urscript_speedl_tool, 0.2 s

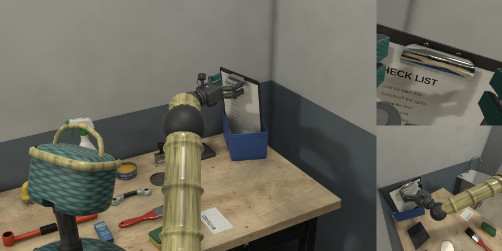R 143 697 1759, 79 -11 60, 60 -1 -80, 112. Camera 1013, -2 45 90, 100 4 0

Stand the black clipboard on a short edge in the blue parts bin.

speedl(in_tool([0.033, 0.001, -0.178, 0.00, 0.00, 0.00]), a=5)
rq_move(0)
